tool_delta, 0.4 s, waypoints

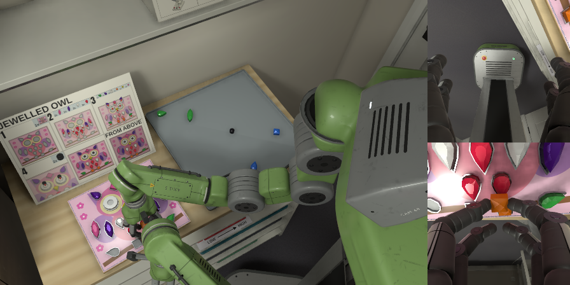R -144 1169 439, 11 98 -16, 85 -1 53, 17, tips 18 -15 146, 18 18 146, -18 13 146, -18 -11 145. L -67 1089 286, 0 100 0, 11 0 99, 126, tips 18 74 147, 18 -74 147, -18 -74 147, -18 74 147. Base. Camera 1224, 4 84 54, 100 -5 0

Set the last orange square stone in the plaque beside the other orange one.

R471459510501500498486t500504499i500494498m500500500r500500500 L500501500500500500500 B500500500
